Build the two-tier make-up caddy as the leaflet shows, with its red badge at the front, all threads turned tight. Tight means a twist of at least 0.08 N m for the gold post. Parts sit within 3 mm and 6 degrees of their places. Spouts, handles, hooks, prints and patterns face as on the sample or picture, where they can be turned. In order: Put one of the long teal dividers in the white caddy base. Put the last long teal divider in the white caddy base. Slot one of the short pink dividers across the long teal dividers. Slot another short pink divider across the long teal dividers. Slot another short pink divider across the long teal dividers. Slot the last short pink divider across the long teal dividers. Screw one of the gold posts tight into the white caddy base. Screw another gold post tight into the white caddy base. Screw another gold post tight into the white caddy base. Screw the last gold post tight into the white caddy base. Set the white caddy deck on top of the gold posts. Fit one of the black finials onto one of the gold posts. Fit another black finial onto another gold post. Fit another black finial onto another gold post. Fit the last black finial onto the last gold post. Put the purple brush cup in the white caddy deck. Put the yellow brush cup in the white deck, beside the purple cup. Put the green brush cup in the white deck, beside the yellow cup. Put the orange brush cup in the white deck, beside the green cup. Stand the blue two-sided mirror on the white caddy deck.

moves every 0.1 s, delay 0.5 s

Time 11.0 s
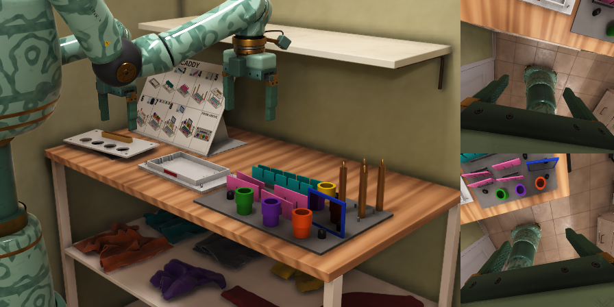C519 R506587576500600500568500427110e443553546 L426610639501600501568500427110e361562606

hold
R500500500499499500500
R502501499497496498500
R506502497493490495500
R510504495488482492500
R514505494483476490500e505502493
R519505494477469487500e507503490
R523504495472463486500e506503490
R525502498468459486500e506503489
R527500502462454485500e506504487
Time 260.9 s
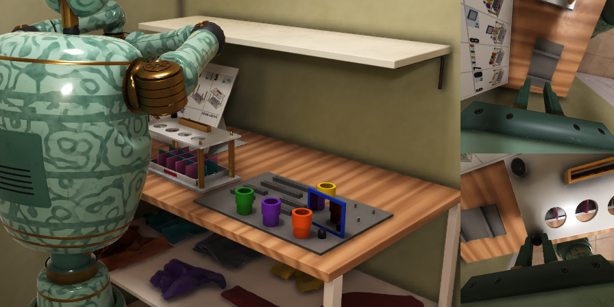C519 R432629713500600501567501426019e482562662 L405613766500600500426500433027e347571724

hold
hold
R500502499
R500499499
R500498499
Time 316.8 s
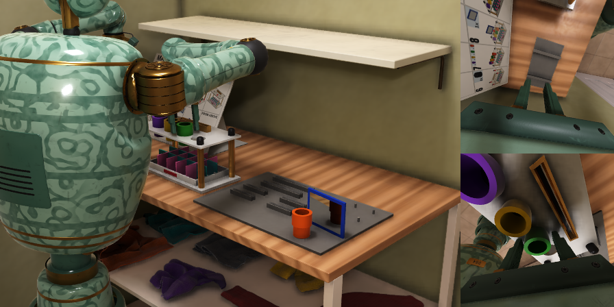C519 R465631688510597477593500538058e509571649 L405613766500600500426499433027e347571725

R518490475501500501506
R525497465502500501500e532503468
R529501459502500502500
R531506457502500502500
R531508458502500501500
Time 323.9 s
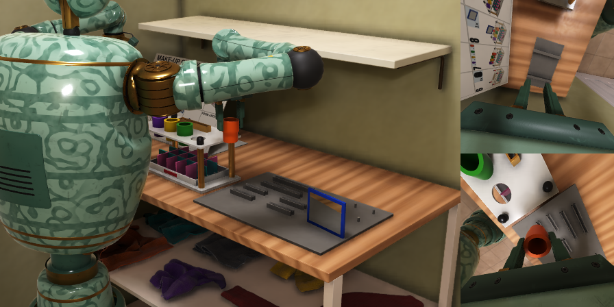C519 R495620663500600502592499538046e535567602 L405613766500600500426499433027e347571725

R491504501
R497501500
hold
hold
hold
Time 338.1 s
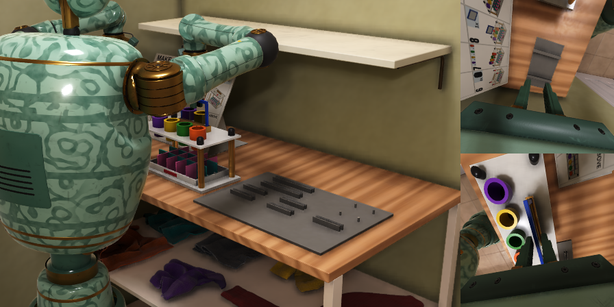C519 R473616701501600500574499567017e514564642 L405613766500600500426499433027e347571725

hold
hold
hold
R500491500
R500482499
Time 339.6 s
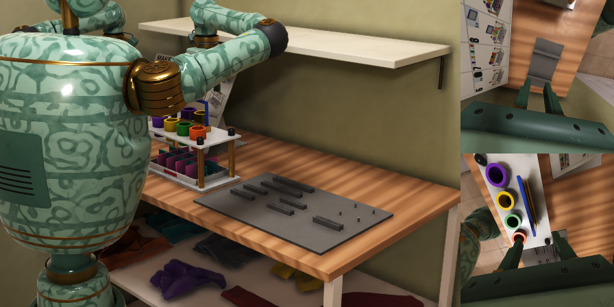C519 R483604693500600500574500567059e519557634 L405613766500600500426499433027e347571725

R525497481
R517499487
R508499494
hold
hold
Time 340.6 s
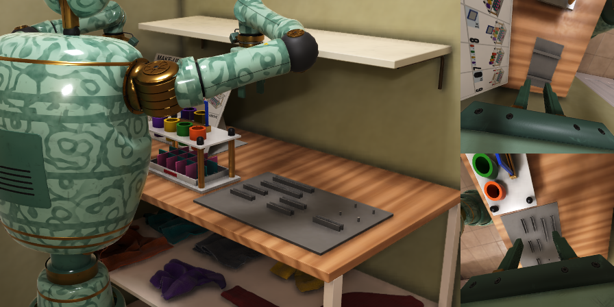C519 R510601673500600500574500567059e533560605 L405613766500600500426499433027e347571725

hold
hold
hold
hold
hold
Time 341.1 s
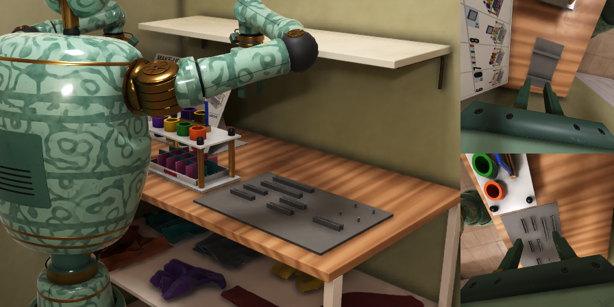C519 R511601672500600500574500567059e533560605 L405613766500600500426499433027e347571725

hold
hold
hold
hold
hold
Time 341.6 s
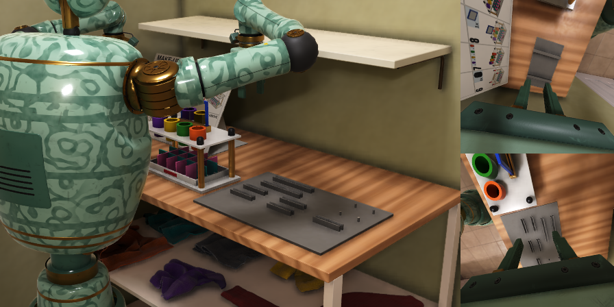C519 R511601672500600500574500567059e533560605 L405613766500600500426499433027e347571725

done
